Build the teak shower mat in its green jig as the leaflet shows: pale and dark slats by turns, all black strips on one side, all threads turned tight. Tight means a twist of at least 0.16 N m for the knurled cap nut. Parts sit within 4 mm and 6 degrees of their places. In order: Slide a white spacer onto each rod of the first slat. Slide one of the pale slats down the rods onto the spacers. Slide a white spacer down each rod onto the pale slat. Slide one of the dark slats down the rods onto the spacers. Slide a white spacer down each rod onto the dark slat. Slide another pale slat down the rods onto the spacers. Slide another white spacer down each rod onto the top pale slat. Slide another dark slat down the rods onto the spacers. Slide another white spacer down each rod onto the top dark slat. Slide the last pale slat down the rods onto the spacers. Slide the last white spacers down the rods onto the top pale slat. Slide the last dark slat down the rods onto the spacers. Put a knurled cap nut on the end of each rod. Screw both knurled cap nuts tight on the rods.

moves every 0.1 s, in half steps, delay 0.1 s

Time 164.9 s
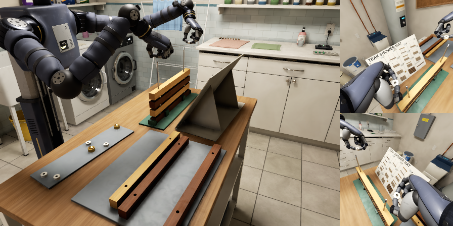C527 R493561494498592539600500506006t518531606i518561608m506545565r490543558l478541553e420565432 L527561564472592473432500573007t517469607i518439608m507455563r490457556l478458551e456545621

R500500500
R499500503 L497500499
R494504511 L488504496
R487508521 L475506493
R483510527 L468510491
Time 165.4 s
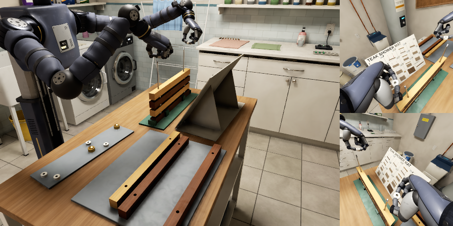C527 R492562496498592539600500506006t518531606i518561608m506545565r490543558l478541553e420566432 L524562563472592473431500573007t517469607i518439608m507455563r490457556l478458551e455547623

R484512528 L468514490
R490514517 L480514493
R496514506 L492512497
R500512500 L499512498
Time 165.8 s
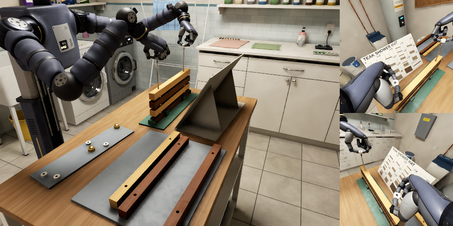C527 R489565500498592539600500506006t518531606i518561608m506545565r490543558l478541553e419568433 L520565562472592473431500573007t517469607i518439608m507455563r490457556l478458551e453551626

R499508498 L500508500
R500504500 L500504500e500494504
hold
hold
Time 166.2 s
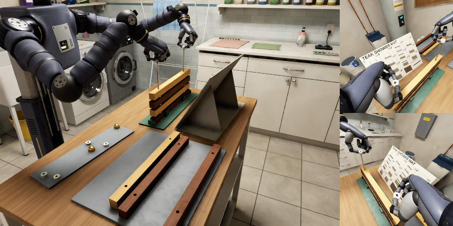C527 R489566500498592539600500506006t518531606i518561608m506545565r490543558l478541553e419569433 L520566562472592473432500573007t517469607i518439608m507455563r490457556l478458551e452550627

hold
R499500498 L500500500
hold
R498506501 L498504501
R498514501 L498514501
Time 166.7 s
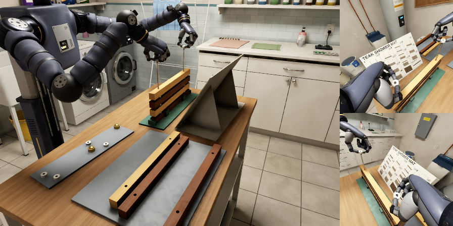C527 R489566500498592539600500506006t518531606i518561608m506545565r490543558l478541553e419569433 L520566562472592473432500573007t517469607i518439608m507455563r490457556l478458551e452550627

R500532500 L500534500
R500556500 L500556500
R500574500 L500574500
R500582500 L500582500
